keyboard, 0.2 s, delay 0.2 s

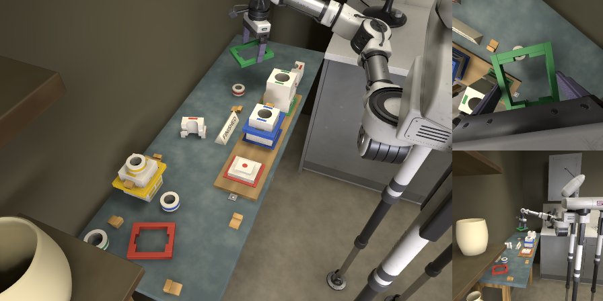R 88 669 1080, -9 100 -3, -38 0 92, 107. Base. Camera 830, 0 74 67, 100 0 0

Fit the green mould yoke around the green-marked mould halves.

> d26 r3 s35 k2 q15 x10
